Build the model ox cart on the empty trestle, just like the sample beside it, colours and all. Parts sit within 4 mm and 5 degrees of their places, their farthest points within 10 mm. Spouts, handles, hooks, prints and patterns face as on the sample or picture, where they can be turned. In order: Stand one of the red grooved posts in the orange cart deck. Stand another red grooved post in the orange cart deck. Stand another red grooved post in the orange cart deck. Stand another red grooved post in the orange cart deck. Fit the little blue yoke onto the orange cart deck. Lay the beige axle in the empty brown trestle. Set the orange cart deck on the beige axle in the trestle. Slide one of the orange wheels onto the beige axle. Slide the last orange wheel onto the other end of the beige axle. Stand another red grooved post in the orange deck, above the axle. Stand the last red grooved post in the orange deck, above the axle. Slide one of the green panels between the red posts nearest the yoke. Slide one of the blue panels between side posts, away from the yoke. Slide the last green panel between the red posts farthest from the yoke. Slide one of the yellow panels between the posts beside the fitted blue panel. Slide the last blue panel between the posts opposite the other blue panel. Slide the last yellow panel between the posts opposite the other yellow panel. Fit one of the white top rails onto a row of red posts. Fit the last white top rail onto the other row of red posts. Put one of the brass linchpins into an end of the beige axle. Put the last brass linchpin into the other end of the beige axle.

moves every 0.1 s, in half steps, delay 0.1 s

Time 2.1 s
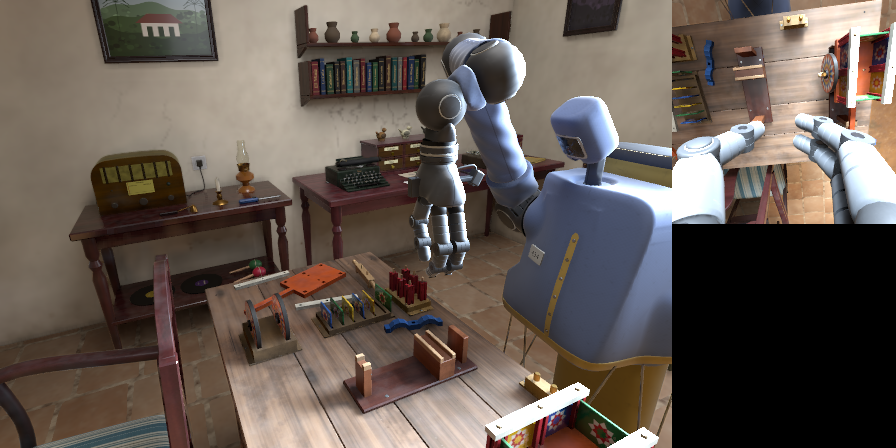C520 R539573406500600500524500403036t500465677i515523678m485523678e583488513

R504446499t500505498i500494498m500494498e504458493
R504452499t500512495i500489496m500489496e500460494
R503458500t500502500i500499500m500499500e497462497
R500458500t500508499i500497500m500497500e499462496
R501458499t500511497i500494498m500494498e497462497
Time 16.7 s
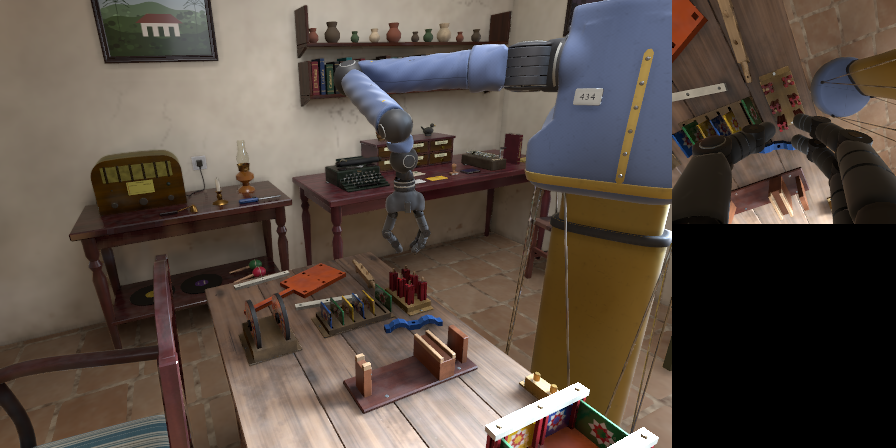C520 R548618519505600501600495500021t500477677i515521678m485521678e516497615

R510502518
R510500513
R507500510
R506498506
hold
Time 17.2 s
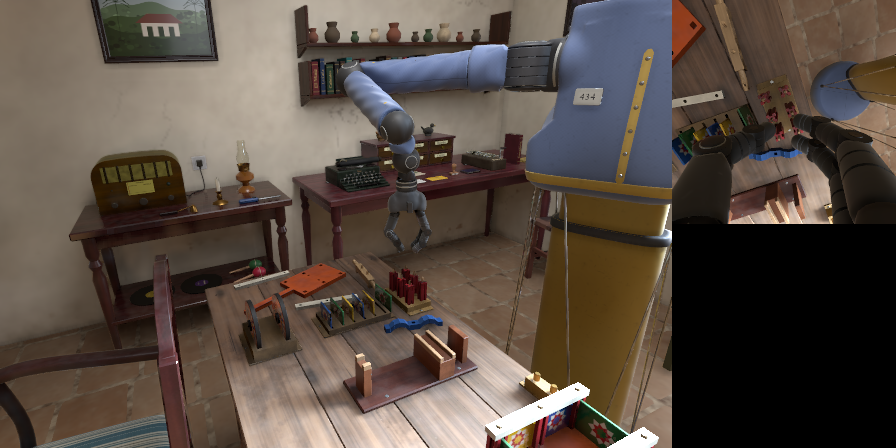C520 R550619524504600502600496501021t500477677i515521678m485521678e518498619

hold
hold
R503498500
R503500497
R503506492500498503500
R503514483
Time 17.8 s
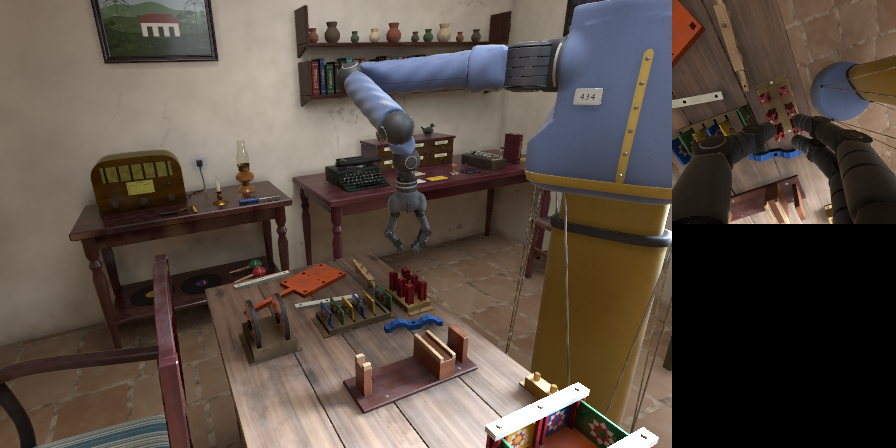C520 R550619524504600502600496501021t500477677i515521678m485521678e518498619

R501528470
R500540460
R500546455
R501546453
R501542459499500501500
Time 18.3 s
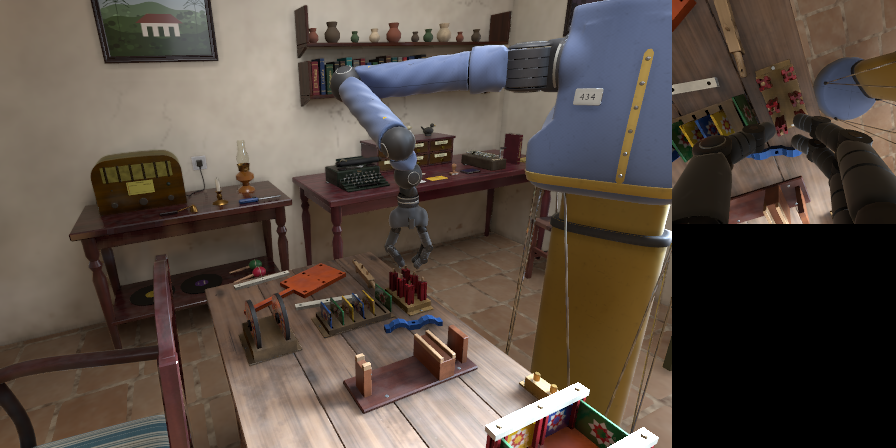C520 R549629514503600502600497501021t500477677i515521678m485521678e512502606

R503532469
R504522479
R503514486
R501506490
R501502496
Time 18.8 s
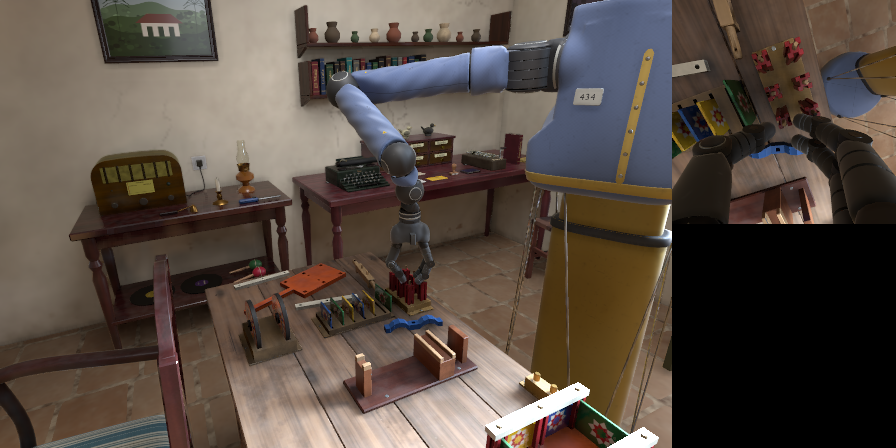C520 R549637508503600502600497501021t500477677i515521678m485521678e509506596

R503500500499500501500
R503498500
hold
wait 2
R503504500500502500500
R503514500
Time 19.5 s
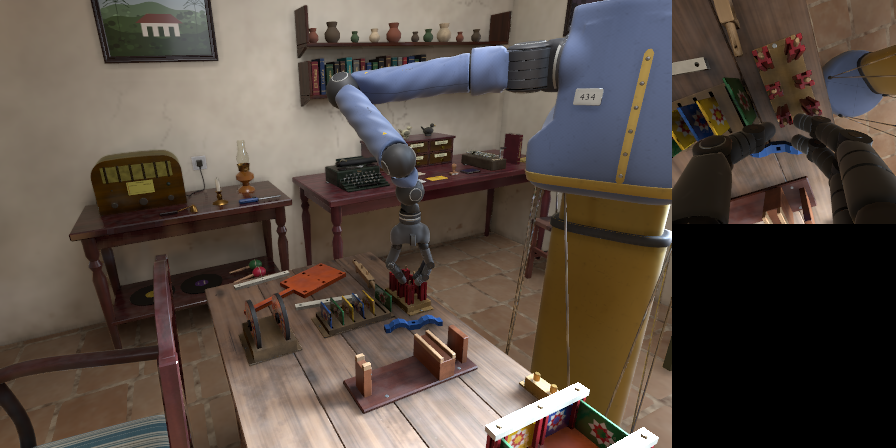C520 R548637507503600501600497501021t500477677i515521678m485521678e509507596

R503522500500502500500
R503524500
R504518499
R504512499
R503506500
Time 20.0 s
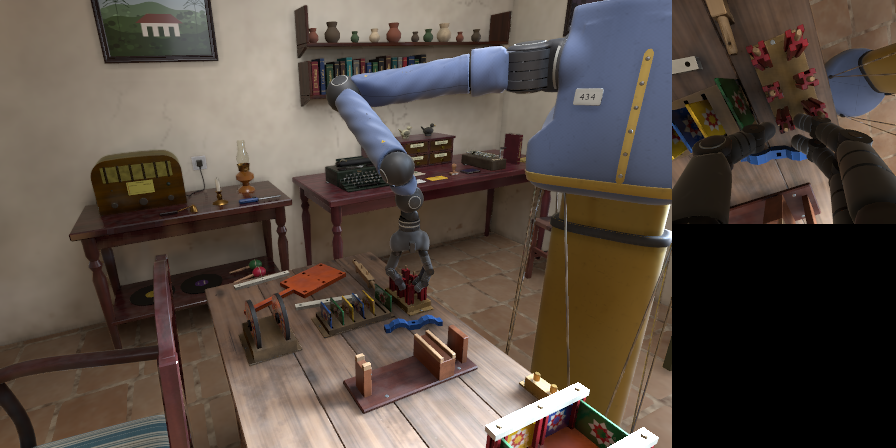C520 R548643507503600501600497500021t500477677i515521678m485521678e509510594

hold
hold
Rt500505500i500496500m500496500
Ri500495500m500495500
Rt500506500i500495500m500495500
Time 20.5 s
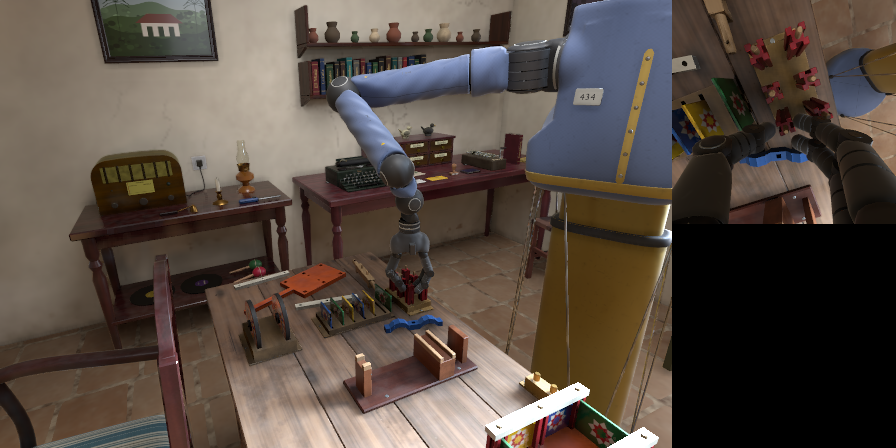C520 R548644507503600501600497500020t500478677i515521678m485521678e509510594

Rt500502500i500499500m500495500
Rt500500499m500495500
Rm500495500
Rm500495500
Rm500495500
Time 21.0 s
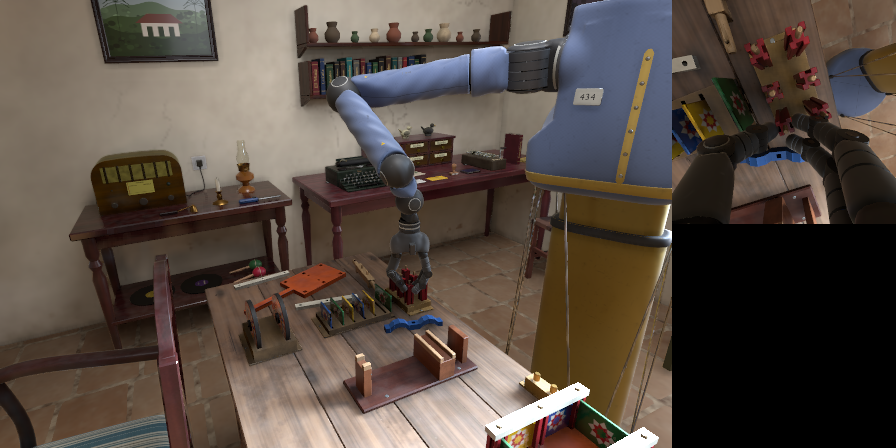C520 R548644507503600501600497500012t500481677i515519679m485513678e509510594

Ri500498500m500499500
Rt500504499i500496499m500498499
Rt500508497i500493497m500496497
Rt500510497i500492497m500495497
Rt500508497i500492497
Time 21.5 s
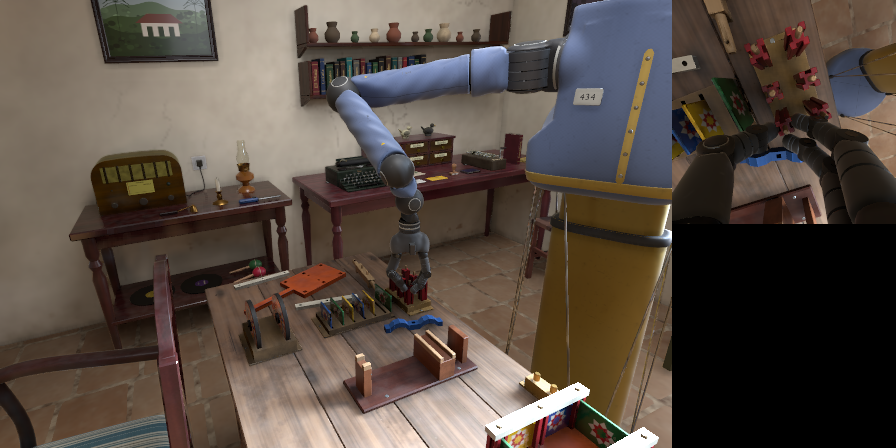C520 R548644507503600501600497500008t500482676i515518678m485508677e509510594

Ri500491497m500497499
Ri500490497
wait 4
R504496499
hold
hold
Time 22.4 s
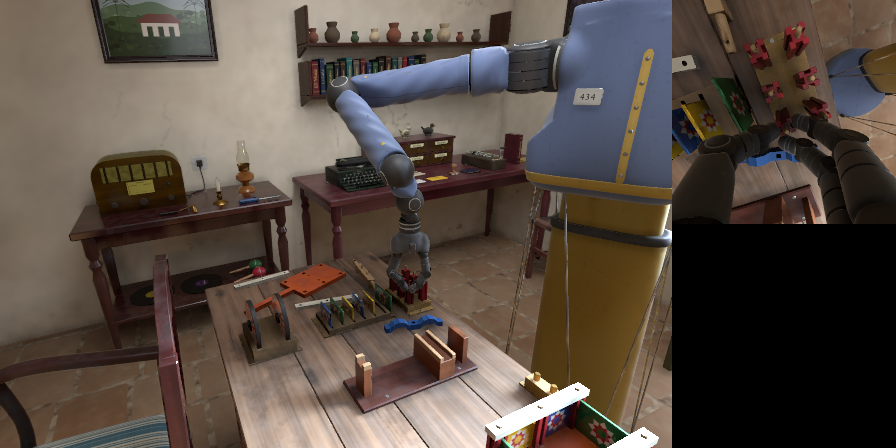C520 R548644507503600501600497500004t500484676i515518678m485503675e509510594

hold
R503488500t500514494i500484494m500495498
R503474500t500522489i500477490m500488494
R501452501t500524488i500475489m500487493
R499432504500502500500t500523488i500473488m500491495e507468527
R490416513500508500500t500521489m500494497e513460544
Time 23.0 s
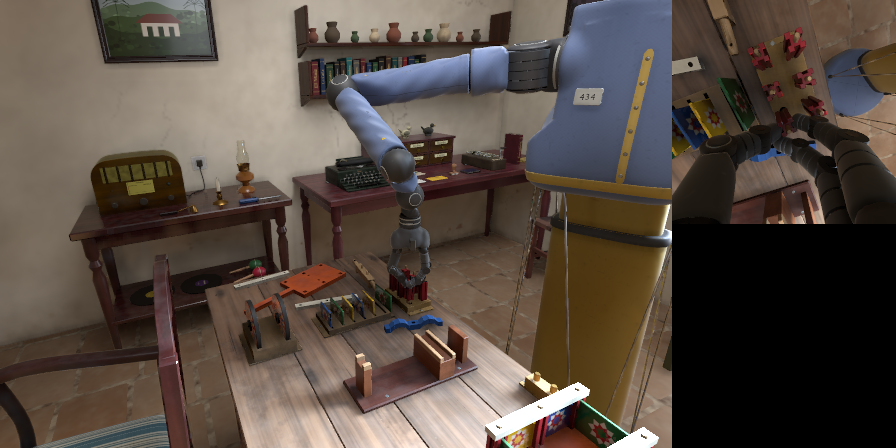C520 R548637507503600501600497500000t500487674i515519679m485495671e509506597

R480414526501514499500e519456561
R465432544503524497500
R451456558503532497500
R445480564501536499500
R444492565501538499500
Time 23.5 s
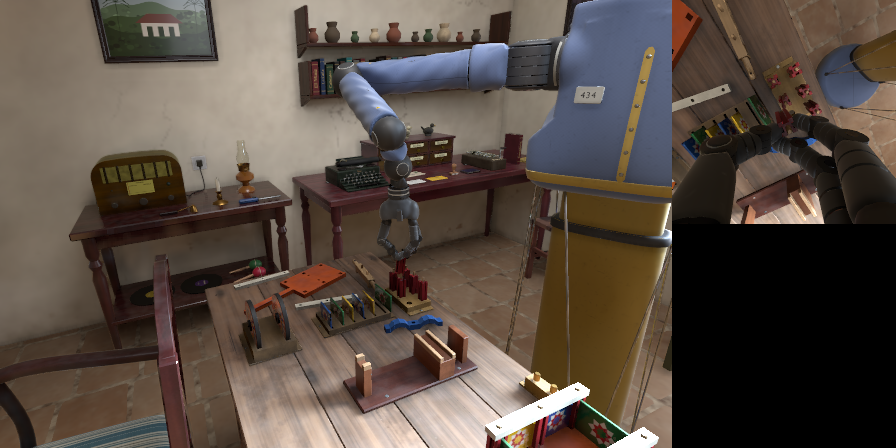C520 R539621518505600501598496480000t500487674i515519678m485495671e517499618

R442498564503538497500
R444498565503536497500
R447498562501536499500
R445498564501536499500
R445496564500536500500
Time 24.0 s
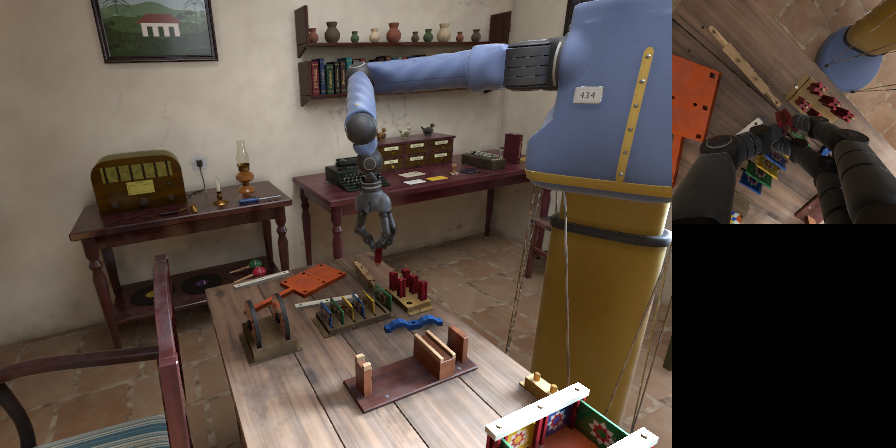C520 R523621535508600499585493448000t500487674i515519678m485495671e529498636

R444496565500536500500
R445496567501536499500
R444498565500538497500
R445508564499538499500
R447522562499536499500
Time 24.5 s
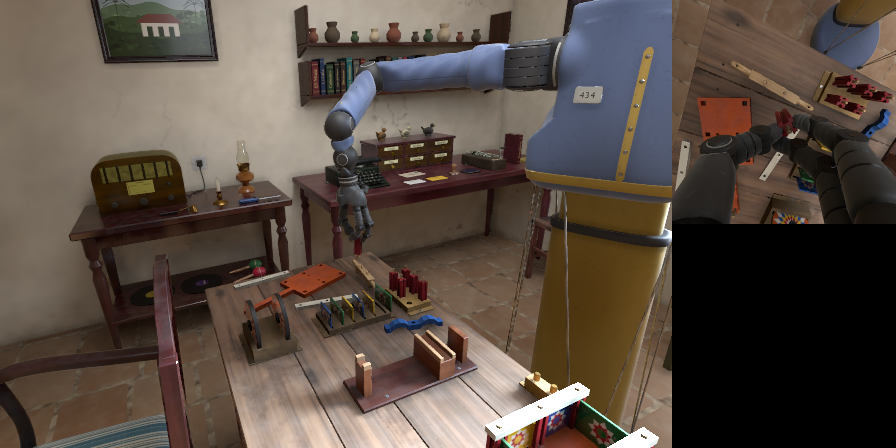C520 R509620551509599497565491424000t500487674i515519678m485495671e537497647

R454538555500530500500
R462550547500526500500t500520490i500471487
R472554537500520500500
R482546524500514500500
R489534514501508501500
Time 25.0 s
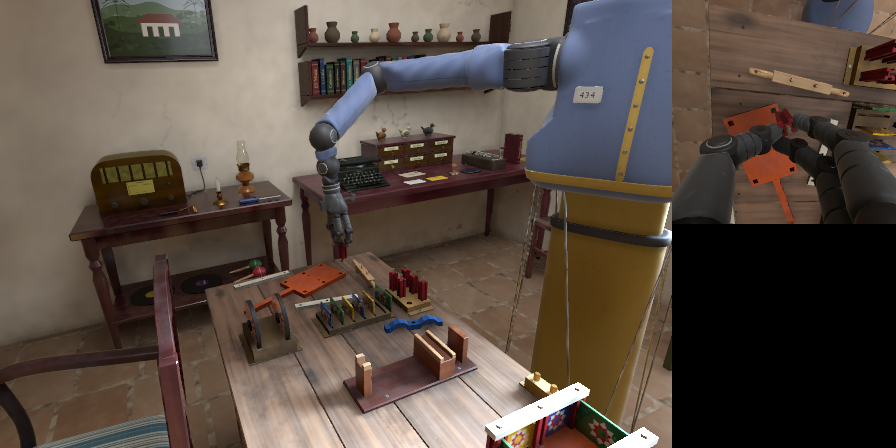C520 R496633565510599493541489409000t500487674i515519678m485495671e541498651

R494522509500506503500
R500510506
R503504503
R503500500500500500500
hold
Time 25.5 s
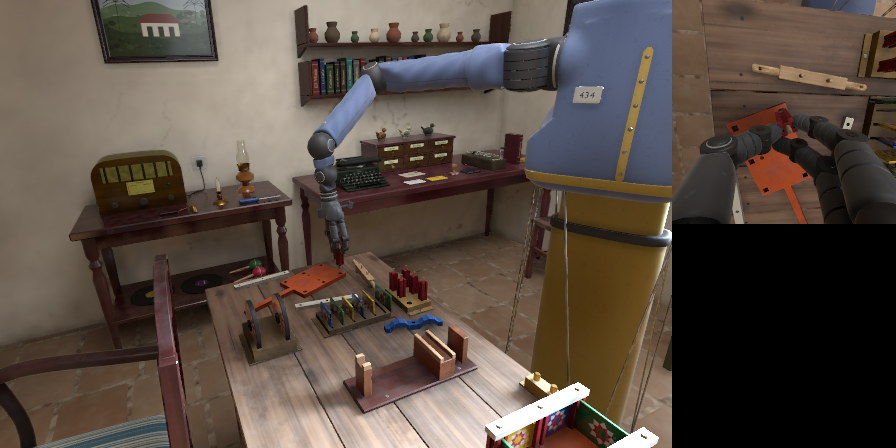C520 R495638567509599493538490408000t500487674i515519678m485495671e540498650

R501496499
hold
hold
hold
R503506500497502500500
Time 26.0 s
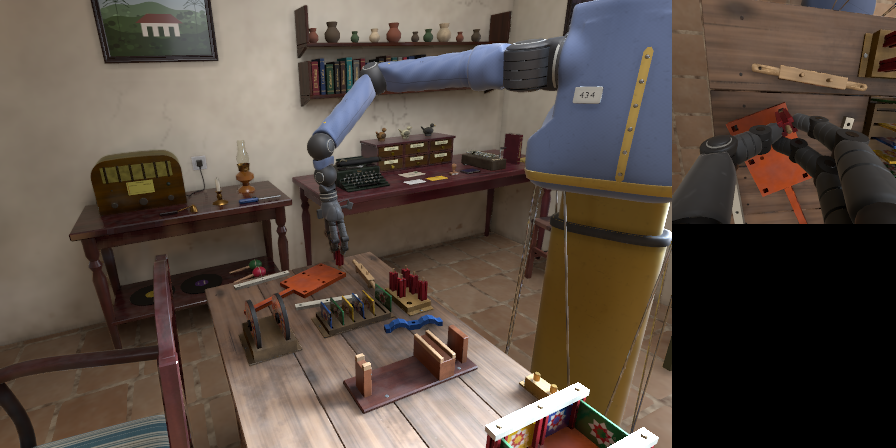C520 R495638567510599493538490408000t500487674i515519678m485495671e540498650

R503514500496504499500
R504516501496504499500
R504512501497504500500
hold
R503498500
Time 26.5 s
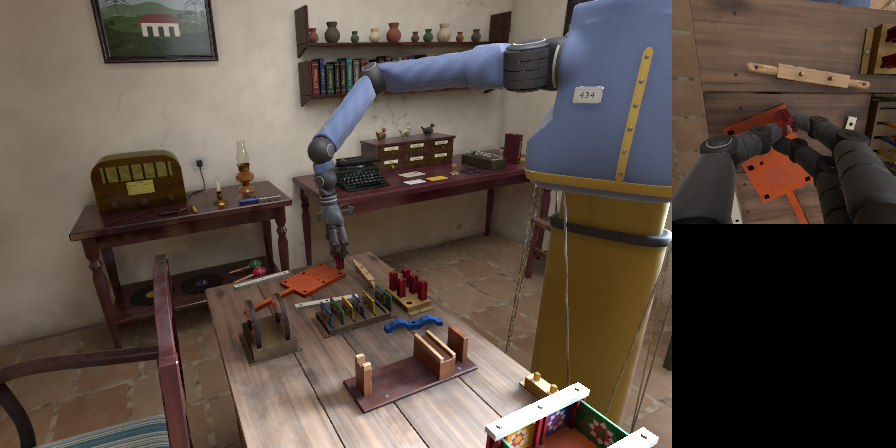C520 R495642567510599490535487407000t500487674i515519678m485495671e540498650

R503500500
R503504500
R503504500t500520491i500470486
R503504500
hold
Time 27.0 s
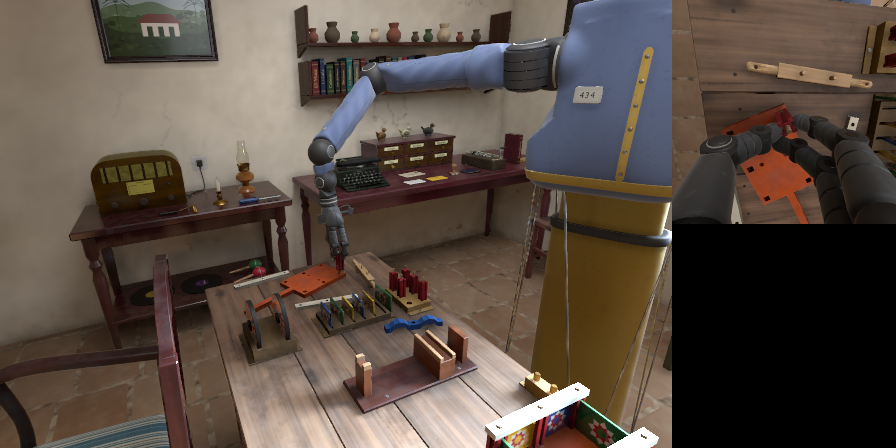C520 R495643567510599490535487407000t500487675i515519678m485495671e540499650

hold
hold
R503502500
R503508500
R503512500
R504516501
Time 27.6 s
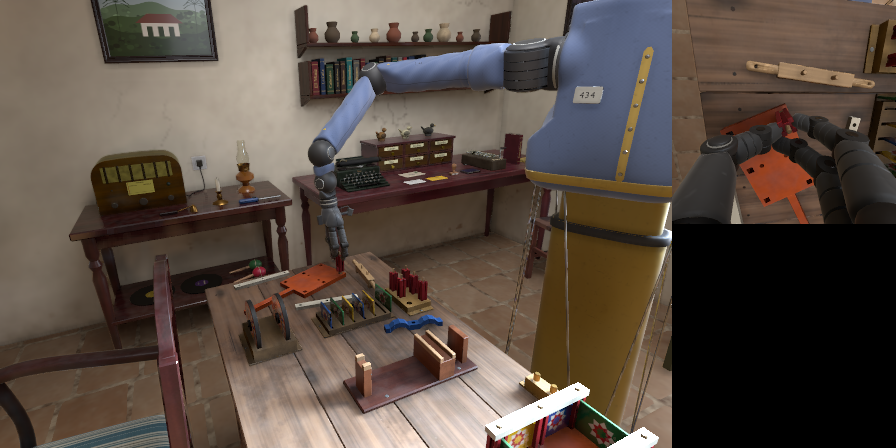C520 R494645567510599490535487407000t500487675i515519678m485495671e539499649

R504516501
R503516503
R503514503
R504516504
Rt500523488i500474490m500494497
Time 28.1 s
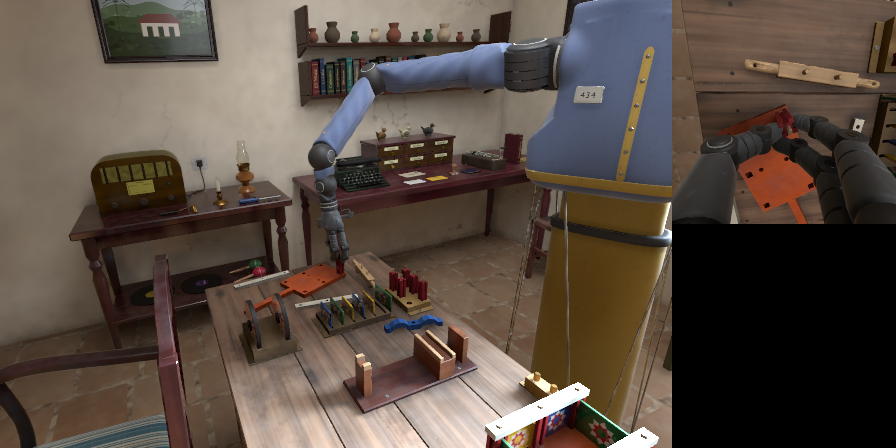C520 R495647567510599490535487407000t500487675i515519678m485495671e538499648

R503514503
hold
hold
R504504501
R503500503
